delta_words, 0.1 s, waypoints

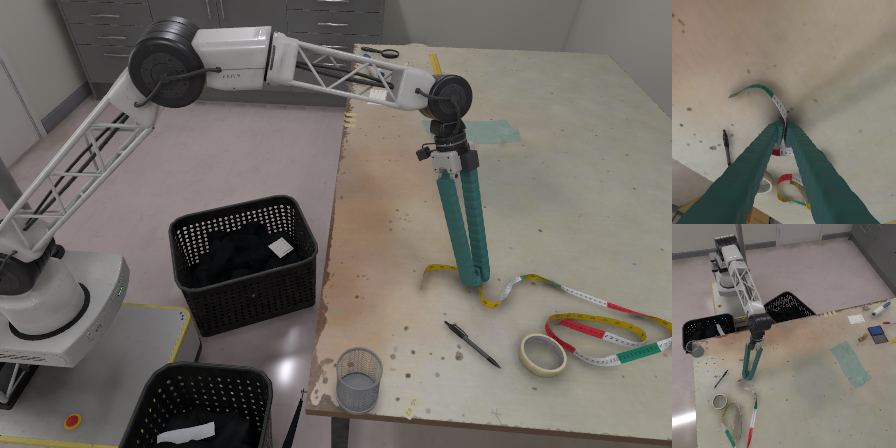R 332 766 661, 28 90 -34, 77 0 64, 1. Camera 1617, 1 68 73, 100 -1 0

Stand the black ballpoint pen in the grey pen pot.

R right 37 near 31 tipright 1 close 1
